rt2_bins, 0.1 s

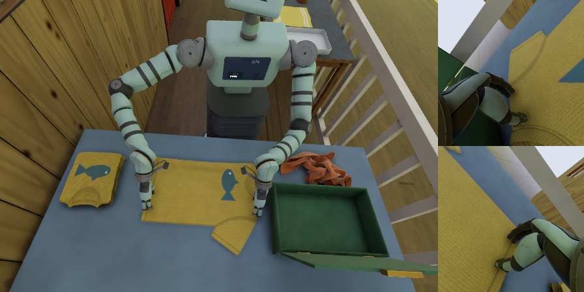R 567 -398 819, 0 0 -100, 100 -9 0, 45, tips 12 11 105, 18 68 105, 3 69 106. L 606 26 818, 0 0 -100, -100 9 0, 45, tips 13 -11 104, 18 -68 105, 3 -68 105. Base. Camera 863 -180 1697, -53 7 -85, 5 100 5

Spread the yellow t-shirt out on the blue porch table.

0 128 128 127 128 128 128 111 128 128 128 128 128 128 128 128 128 128 128 127 128 128 128 111 128 128 128 128 128 128 128 128 128 128 128 128
